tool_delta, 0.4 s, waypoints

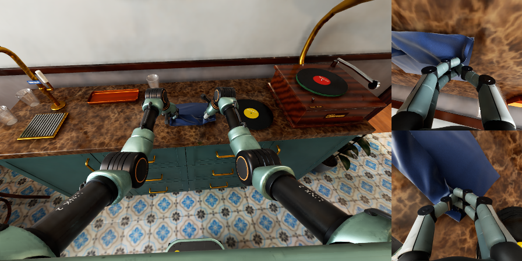R 62 617 607, -23 88 42, 58 -22 78, 0, tips 0 -6 146, 12 2 147, -12 1 147. L -122 620 600, 15 89 42, -99 16 1, 0, tips 0 6 146, 12 -2 147, -12 -2 147. Base. Camera 1559, 0 78 62, 100 0 0

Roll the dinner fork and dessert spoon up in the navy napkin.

R497502501500500500501t500522487i500482491m500484491 L499505502500500500501t500477487i500519490m500518490 B500500500
